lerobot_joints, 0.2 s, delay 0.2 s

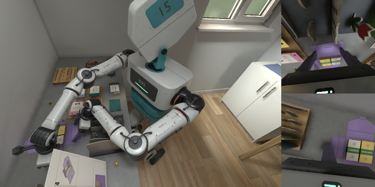R joints 94 -6 -117 34 -79 71 64, 667 -57 835, 25 -10 -96, -41 -91 -1, 0. L joints 83 -1 -95 87 53 -71 70, 512 -141 838, 49 -23 -84, 42 91 0, 100. Torso joints 299. Base. Camera 493 339 1569, -49 -48 -72, -76 65 9
{"right_j1.pos": 93.6, "right_j2.pos": -5.9, "right_j3.pos": -116.6, "right_j4.pos": 34.0, "right_j5.pos": -79.2, "right_j6.pos": 71.0, "right_j7.pos": 64.2, "right_grip.pos": 0, "left_j1.pos": 83.0, "left_j2.pos": -1.0, "left_j3.pos": -95.2, "left_j4.pos": 86.6, "left_j5.pos": 52.5, "left_j6.pos": -71.0, "left_j7.pos": 69.8, "left_grip.pos": 78, "t1.pos": 299.4, "forward.pos": 0.0, "left.pos": 0.0, "turn_left.pos": 0.0}

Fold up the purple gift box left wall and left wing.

{"right_j1.pos": 94.4, "right_j2.pos": -4.7, "right_j3.pos": -116.5, "right_j4.pos": 35.3, "right_j5.pos": -79.1, "right_j6.pos": 71.5, "right_j7.pos": 64.3, "right_grip.pos": 0, "left_j1.pos": 82.2, "left_j2.pos": -1.4, "left_j3.pos": -95.9, "left_j4.pos": 85.1, "left_j5.pos": 52.9, "left_j6.pos": -70.3, "left_j7.pos": 69.1, "left_grip.pos": 78, "t1.pos": 298.6, "forward.pos": 0.0, "left.pos": 0.0, "turn_left.pos": 0.0}
